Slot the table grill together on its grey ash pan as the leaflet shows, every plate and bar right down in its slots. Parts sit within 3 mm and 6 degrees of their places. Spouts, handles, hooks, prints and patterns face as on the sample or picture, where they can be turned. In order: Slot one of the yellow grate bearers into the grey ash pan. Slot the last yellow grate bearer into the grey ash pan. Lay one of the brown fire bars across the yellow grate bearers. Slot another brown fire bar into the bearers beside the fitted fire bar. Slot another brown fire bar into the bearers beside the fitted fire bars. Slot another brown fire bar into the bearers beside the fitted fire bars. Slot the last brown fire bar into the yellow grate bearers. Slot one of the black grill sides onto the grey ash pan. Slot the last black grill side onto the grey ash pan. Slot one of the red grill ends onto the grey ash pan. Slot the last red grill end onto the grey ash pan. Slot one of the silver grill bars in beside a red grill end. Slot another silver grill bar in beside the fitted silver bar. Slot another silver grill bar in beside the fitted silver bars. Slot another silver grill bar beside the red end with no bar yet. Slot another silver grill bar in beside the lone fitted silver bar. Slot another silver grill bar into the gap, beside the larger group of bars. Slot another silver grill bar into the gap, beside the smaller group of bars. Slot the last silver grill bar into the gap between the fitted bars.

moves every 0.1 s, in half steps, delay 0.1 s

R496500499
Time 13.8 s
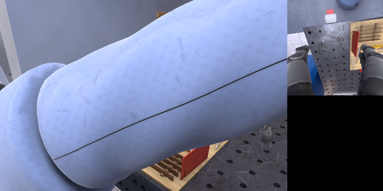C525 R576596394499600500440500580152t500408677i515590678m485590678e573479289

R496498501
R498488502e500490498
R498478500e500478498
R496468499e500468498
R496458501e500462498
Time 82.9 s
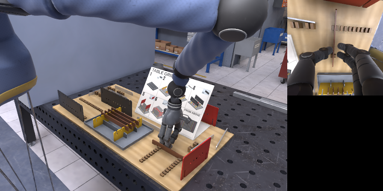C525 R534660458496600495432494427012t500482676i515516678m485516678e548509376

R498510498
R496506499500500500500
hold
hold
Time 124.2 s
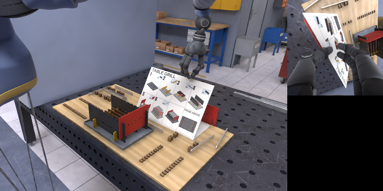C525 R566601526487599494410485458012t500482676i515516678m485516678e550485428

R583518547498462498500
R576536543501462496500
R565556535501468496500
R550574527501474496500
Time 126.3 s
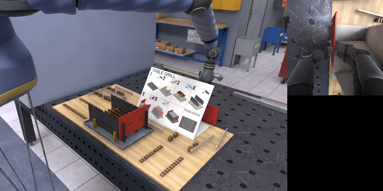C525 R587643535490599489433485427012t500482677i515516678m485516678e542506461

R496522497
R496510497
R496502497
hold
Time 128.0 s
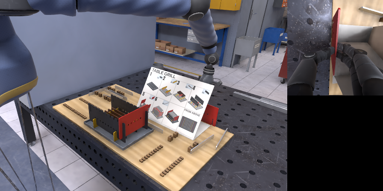C525 R587649535490599489433485427000t500489676i515509678m485509678e542510463

R507460509
R513434518
R516408523
R509392516
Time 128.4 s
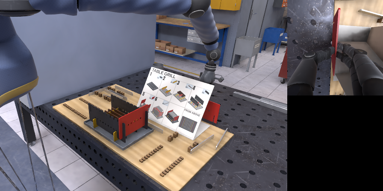C525 R589642537490599489433485427000t500489676i515509678m485509678e541507464

R503388507
R494390499500498500500
R484394497498496502500e495444505
R474394496498494502500e496444497
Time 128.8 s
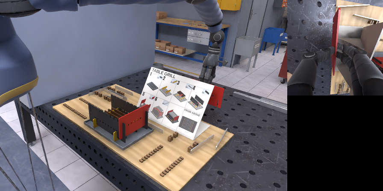C525 R591619540491599490434486426000t500489676i515509678m485509678e542494461

R464394498498490500500e497444491
R461398493498488500500e496444489
R460398495498488502500e492448497
R462408496498490502500e488442502
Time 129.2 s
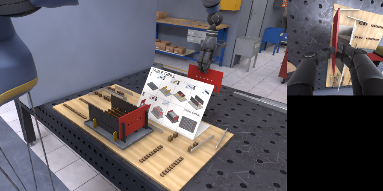C525 R584596540492599489439486422000t500489676i515509678m485509678e543480454

R460420497500490502500e487442504
R442444494500484502500e493458495
R420468493498476500500e498476489
R402484492498472500500e500486488
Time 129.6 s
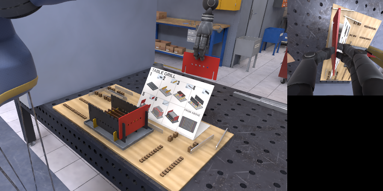C525 R575579539492599488447486416000t500489676i515509678m485509678e543468449

R394492490500470500500e501488484
R390494490502468500500e500488486
R388496491502466500500e499490492
R388496491502466500500e498492498
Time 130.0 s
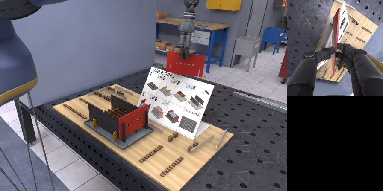C525 R553578537497599487468487406000t500489676i515509678m485509678e543464443

R388498491502468502500e497492504
R390508492502468502500e496496510
R392518492502468500500e495500517
R394528492502470500500e496508522
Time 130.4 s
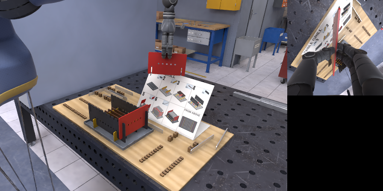C525 R529579536500599488493488401000t500489676i515509678m485509678e543462443

R394532492502470502500e493506529
R396534491502468502500e493506531
R394534490502468502500t500529484i500478488e490506537
R394534490502470502500e489508539
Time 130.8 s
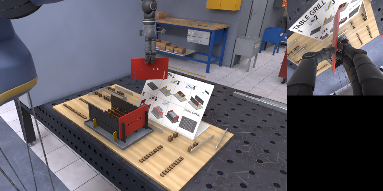C525 R506586534503599490517489402000t500489676i515509678m485509678e541463449

R396534491502470502500e486510544
R398534491502470500500e483508550
R398534493502470500500e480510556
R396532493502470502500e478510557
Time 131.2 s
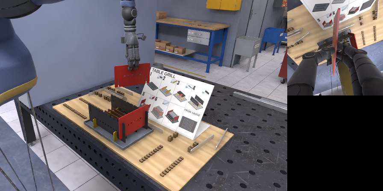C525 R484595532505600492539490409000t500489676i515509678m485509678e537465461

R396532491502470502500
R398534489502470502500e476530561
R400534491502470502500e471532564
R412528493502472502500e465524561
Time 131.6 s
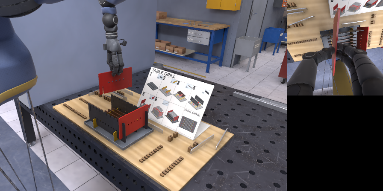C525 R461603531506600494560491420000t500489676i515509678m485509678e531469477

R424524491500478500500e469516554
R448522493500486500500e480514535
R470520495500492502500e491512515
R490514498e498508502
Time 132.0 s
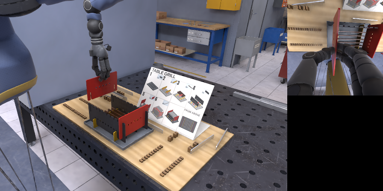C525 R445610530507600495573491432000t500489676i515509678m485509678e523474491

R496508499e505504495
Re505502493
R496498499
hold
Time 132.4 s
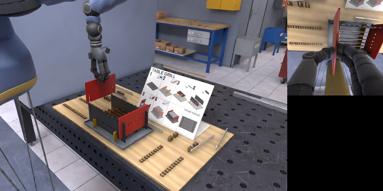C525 R444612530506600495574492433000t500489676i515509678m485509678e523476493

hold
hold
R498496498
hold
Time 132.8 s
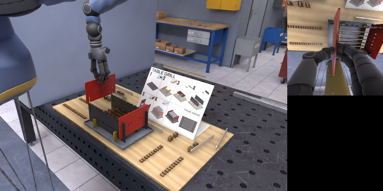C525 R444613530506600495574492433000t500489676i515509678m485509678e523476493

hold
R496504499499498496500
R496512501497498493500
R496514501
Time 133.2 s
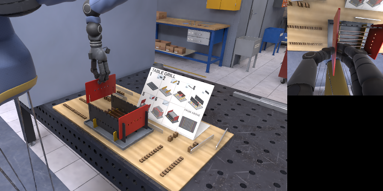C525 R444613530507600495574491433000t500489676i515509678m485509678e522476494

R498516500
R499522496
R499530496e497518504
R496542497e494524509
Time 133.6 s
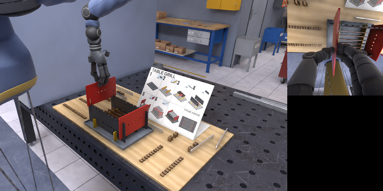C525 R444618530509599493574489433000t500489676i515509678m485509678e520479496

R496550501e499532508
R498554502e499540506
R498554498e499540504
R498544498e500532502
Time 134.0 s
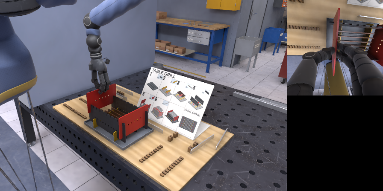C525 R444629530509599493574489433000t500489676i515509678m485509678e519487500

R496528497e500518502
R496516497
R498506500
hold
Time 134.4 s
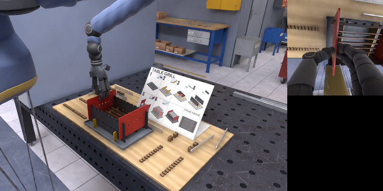C525 R444637530509599493574489433000t500489676i515509678m485509678e519493501

hold
R496502497t500522489i500482491m500482492
R496504497t500508497i500494498m500494498
Rt500499500i500501500m500501500
R498502500t500498500i500502500m500502500
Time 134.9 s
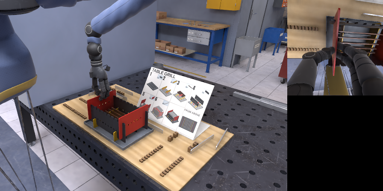C525 R444638530509599494574489433000t500489676i515510678m485510678e519493501

R498500500t500497500i500503500m500503500
R498496498t500496500i500504500m500504500
R498480498t500495500i500504500m500505500
R496462501
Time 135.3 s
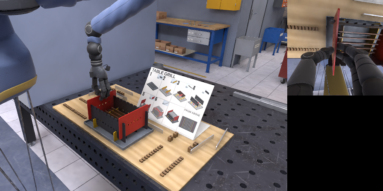C525 R444637530509599494574489433006t500485677i515514678m485513678e519493501

R494446511t500498500i500502500
R489442527
R483472550e476472520
R479504576
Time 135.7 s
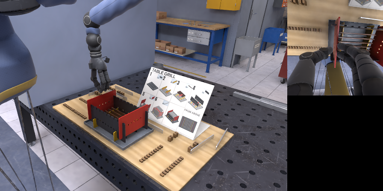C525 R443626535509599494574490433012t500482677i515516678m485516678e519486500

R477526589
R474534591
R475538589502500502500
R477536589e456528541
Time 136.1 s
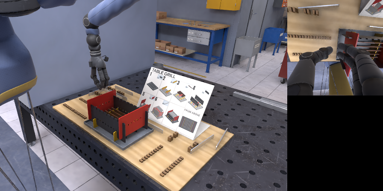C525 R438632554508599493574489433012t500482677i515516678m485516678e509488511

R477536589e456524541
R474536591504500503500e455528539
R474538593e453530539
R476538591e446530542
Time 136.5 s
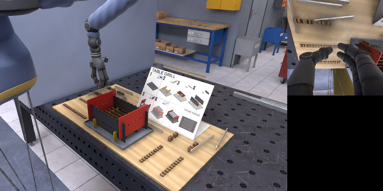C525 R433640575506600493574491433012t500482677i515516678m485516678e498495521

R476536593504500501500
R474538591
R477538589504500501500
R476538591504500503500
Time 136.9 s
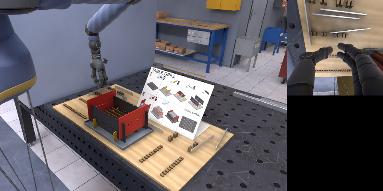C525 R428648596505600494574492433012t500482677i515516678m485516678e484502530

R476538591
R477536587504500501500
R478532581
R482530568
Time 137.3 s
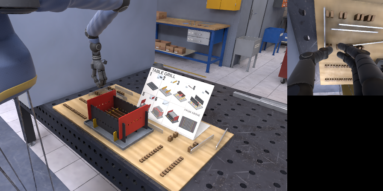C525 R424656616503600494574494433012t500482677i515516678m485516678e468512538

R487528542
R492526523
R499518508
R500512500
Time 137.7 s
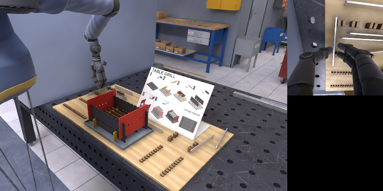C525 R421662625504600495574494433012t500482677i515516678m485516678e455519542

R500506498
R498504498
hold
hold
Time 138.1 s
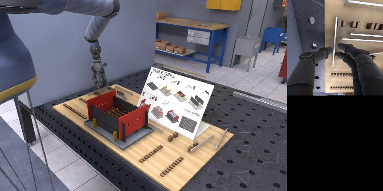C525 R422663625504600496574494433012t500482677i515516678m485516678e455520542

hold
R496512499
R496524499502502498500
R496526497
R498522498
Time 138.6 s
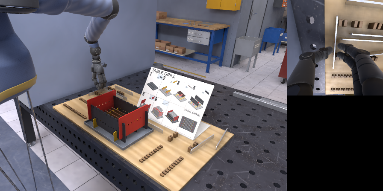C525 R422666625504600496574494433012t500482677i515516678m485516678e454522542

R498516498
R496508499
R496502499
hold
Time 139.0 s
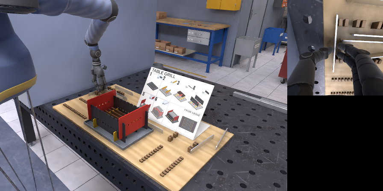C525 R422669625504600496573494432012t500482677i515516678m485516678e453525542

hold
Rt500504500i500496500m500495500
R498502498t500505500i500495500m500494500
R498504498t500505500
Rt500505500i500495500m500494500
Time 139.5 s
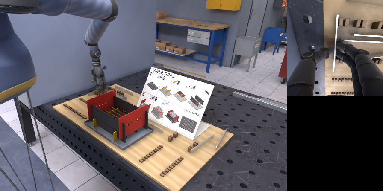C525 R422669625504600496573494432006t500485677i515514678m485513678e453525542

R496502499t500505500i500495500m500495500
Rt500501500i500498500m500499500
Rt500504498i500497499m500496498
R498502498t500508496i500494497m500493496
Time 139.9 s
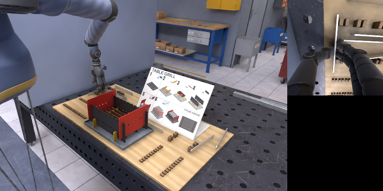C525 R421670625504600496573494432001t500487677i515511679m485510679e453525542

R498500498t500512494i500492496m500490495
R498494500
R498476500t500512495i500491496m500490496
R501456496
R506442479
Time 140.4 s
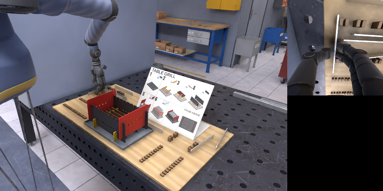C525 R421668625504600497574494432000t500488676i515510678m485509678e454523542

R512438455
R520446430
R525458411500500502500e591452465
R529464401503500505500e603456455
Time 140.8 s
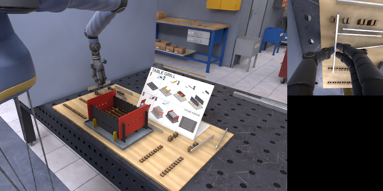C525 R424655616505600497573495432000t500488676i515510678m485509678e468512538

R529462399505500509500e614462440
R530462397505500509500e611468434
R527464399505500509500
R529464399507500509500
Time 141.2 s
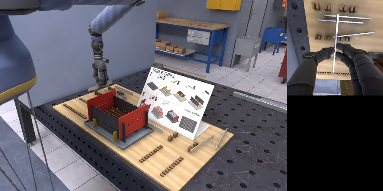C525 R431647594500600502574501432000t500488676i515510678m485510678e492503525

R529464399507500509500
R527464399505500509500e590476414
R529464399505500509500e587476407
R529466399507500509500e584478401
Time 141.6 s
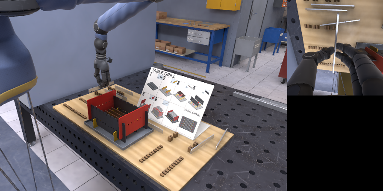C525 R437638572494600508573510433000t500488676i515510678m485510678e514497506

R529466399507500509500
R527464401505500509500
R527466401505498509500
R527470403505498507500
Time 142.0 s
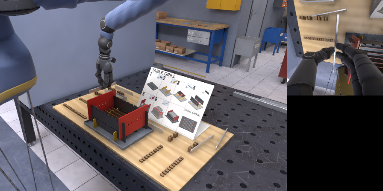C525 R444630550488598514572519433000t500488676i515510678m485510678e531493483

R526480409503500505500e550490395
R521510422
R515536438
R509542459
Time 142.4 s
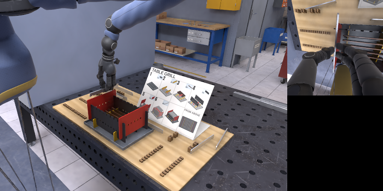C525 R450626530484597517572523434000t500488676i515510678m485510678e542493462

R506532479
R502522490
R499512496
R496506497
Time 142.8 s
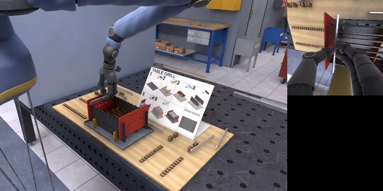C525 R451633524484597516572523434000t500488676i515510678m485510678e544499457

hold
hold
R498500500
hold
hold
